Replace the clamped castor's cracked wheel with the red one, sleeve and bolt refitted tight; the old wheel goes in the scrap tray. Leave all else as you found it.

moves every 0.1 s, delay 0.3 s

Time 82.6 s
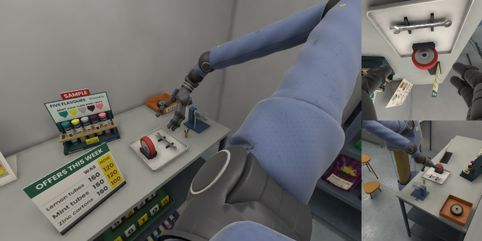C534 R481602406442567454558495419120t500428677i515570678m485570678e611492370 E438534

R493529492
R496522494
R498514496
R499505498501500500500
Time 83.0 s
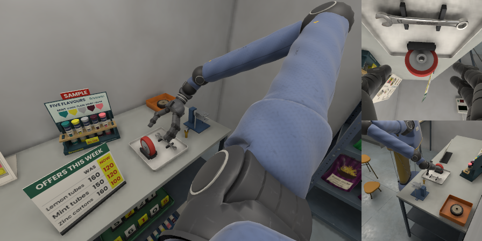C534 R474614400442561446568500426120t500428677i515570678m485570678e607502380 E438534

R500500499
hold
hold
R496501494
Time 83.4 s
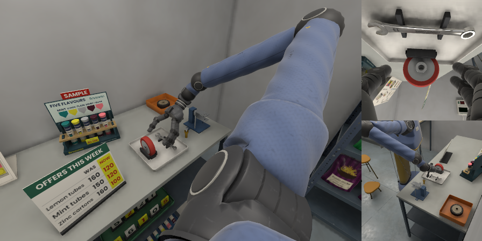C534 R473619399442561447568500426120t500428677i515570678m485570678e605505383 E438534

R490504489
R485506485
R482507482500499500500
R484507482
R487507486
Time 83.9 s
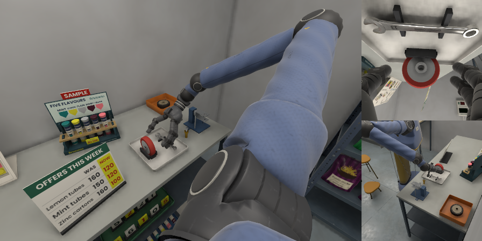C534 R471621397442562447568500426120t500428677i515570678m485570678e605507384 E438534

R490504490
R493502492
hold
R499499498
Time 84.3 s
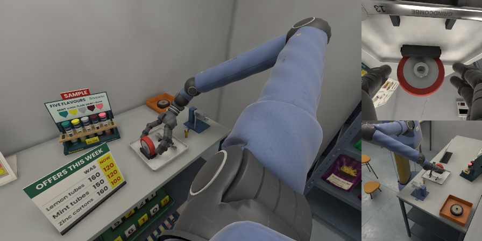C534 R464624391442562446568500427120t500428677i515570678m485570678e602511388 E438534

R500499499
Rt500506500i500495500m500495500
hold
Ri500495500m500495500
Rt500502500i500495500m500495500
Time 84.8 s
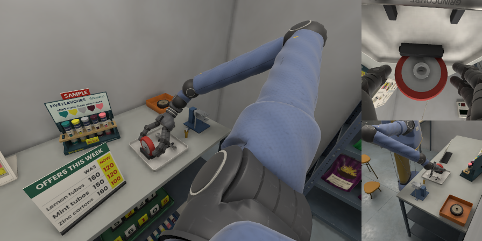C534 R462625389442562446568500427120t500428677i515570678m485570678e602513389 E438534

Ri500495500m500495500
Rt500502500i500495500m500495500
Rt500503500i500495500m500495500
Rt500504500i500495500m500495500
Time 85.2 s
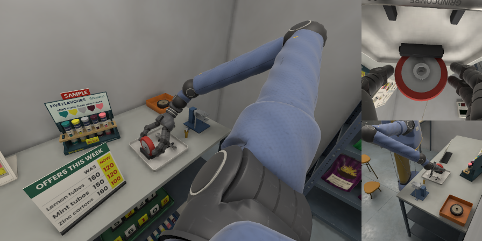C534 R462625389442562446568500427109t500434676i515565678m485565678e602513389 E438534

Rt500504500i500495500m500495500
Rt500504500i500495500m500495500
Rt500501500i500495500m500495500
Rt500503500i500497500m500497500
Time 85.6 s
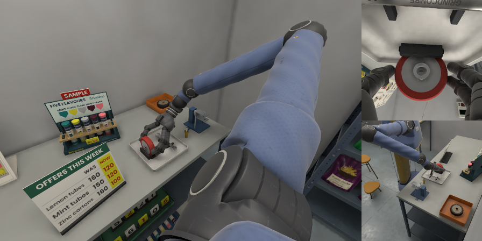C534 R462625389442562446568500427100t500436676i515559678m485559678e602513389 E438534

Rt500513500i500491500m500491500
Rt500523499i500485499m500484499
Rt500525499i500482499m500482499
Rt500526498i500480498m500479498
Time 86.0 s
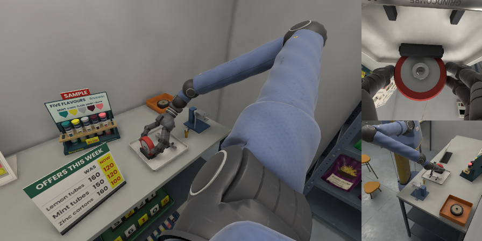C534 R462625389442562446568500427096t500437676i515555678m485556678e602513389 E438534

Rt500526498i500479498
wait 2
R500494499
R500489499
R500481498
R501475498
R505469500500502497500
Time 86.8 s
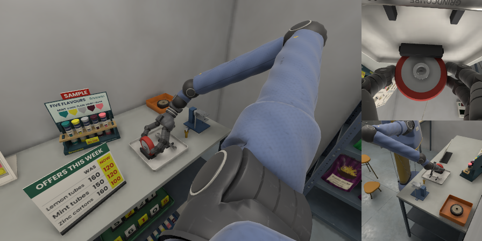C534 R462625389442562446568500427092t500440677i515555678m485555678e602513388 E438534

R511468502500505494500
R524476505500510486500
R536485508499516477500
R545490511499520471500
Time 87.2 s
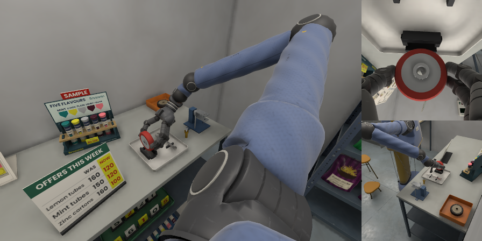C534 R463615389443563447567499426092t500440677i515555678m485555678e604508385 E438534

R548493512499521469500
R549495513499521468500
R549496513499521468500
R548497515499521469500
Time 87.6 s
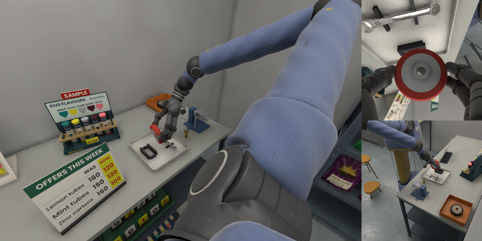C534 R477609393454578458546481413092t500440677i515555678m485555678e607492374 E438534

R548498517500520470500
R547500518500519471500
R546502519499519472500
R546505521499518473500e447484519
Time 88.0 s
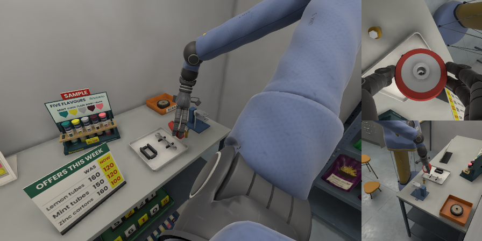C534 R499608400481592467504467406092t500440677i515555678m485555678e598474369 E438534

R546506523499517474500e445490522
R545507524500516475500
R544507524500515476500e456511530
R542507523500515477500e459518532
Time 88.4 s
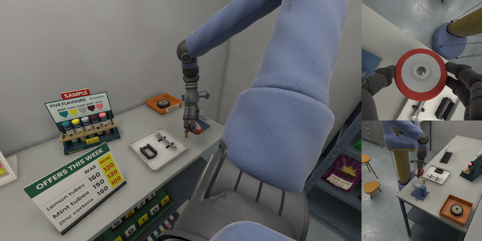C534 R520610408510594467464472411092t500440677i515555678m485555678e580464372 E438534

R541508522499514478500
R532508517500511483500
R520507510500507489500e468512519
R511504504500503494500e475507512
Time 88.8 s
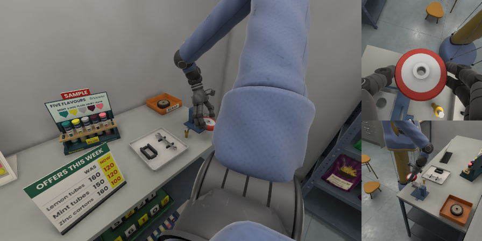C534 R539613419532586461437488423092t500440677i515555678m485555678e562466382 E438534

R505500500
hold
hold
R500499499
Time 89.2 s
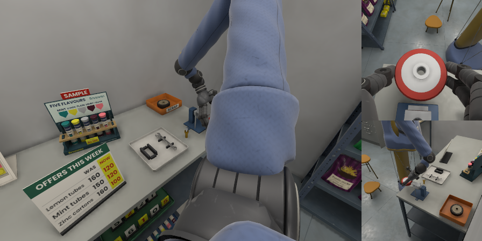C534 R549616424542579455427499432092t500440677i515555678m485555678e550470389 E438534

hold
hold
R500499499
hold
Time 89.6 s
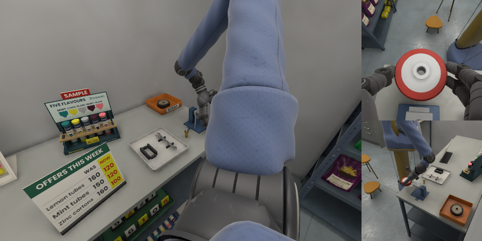C534 R549616424542579455427500431092t500440677i515555678m485555678e549470389 E438534

R500498499
hold
hold
R497497501
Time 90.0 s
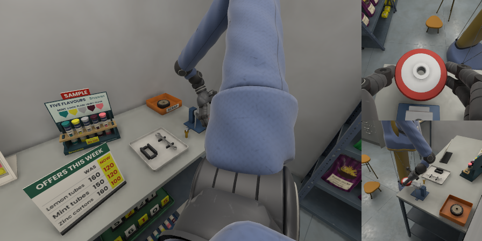C534 R549617425542579455427500431092t500440677i515555678m485555678e549470389 E438534

R495497504
R492497507e478502506
R490497509e467499505
R489496510e471502506
R490497510
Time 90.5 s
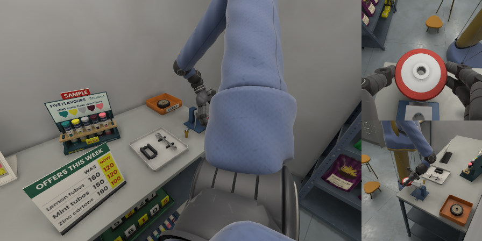C534 R547616426542579455427500431092t500440677i515555678m485555678e548470390 E438534

R493498507
R495498504
hold
hold
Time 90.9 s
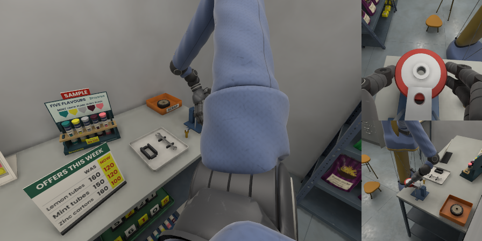C534 R543616431542579455427500431092t500440677i515555678m485555678e538469391 E438534

R500498499
hold
hold
hold
R501497498
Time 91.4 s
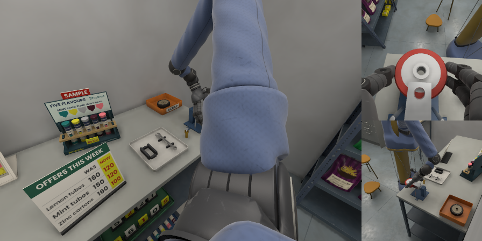C534 R542616432542579455427500431092t500440677i515555678m485555678e537470391 E438534

hold
hold
hold
R500498500
R499497501
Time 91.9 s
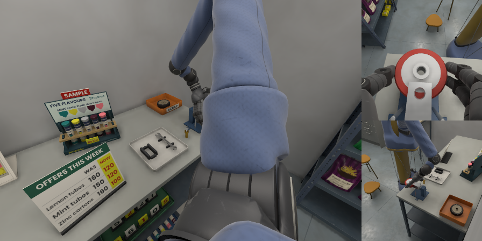C534 R542616432542579455427500431092t500440677i515555678m485555678e537470391 E438534

R498497501
R498497500
R499498500
R499499499
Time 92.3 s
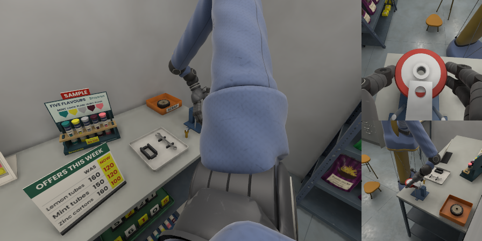C534 R541615432542579455427500431092t500440677i515555678m485555678e536470391 E438534

R499500499
R500500499
hold
R500499499
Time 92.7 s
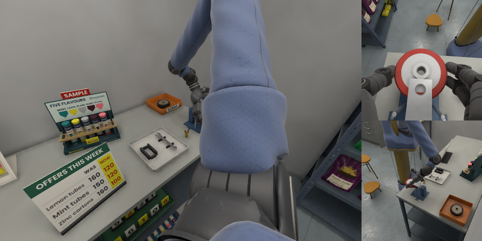C534 R541616433542579455427500431092t500440677i515555678m485555678e536470392 E438534

R499498499
R499497499
R499497500
R499497501
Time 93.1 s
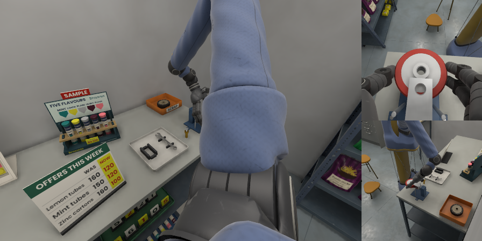C534 R541616433542579455427500431092t500440677i515555678m485555678e536471392 E438534

R498497501
R497497502
R497497502
R497497503
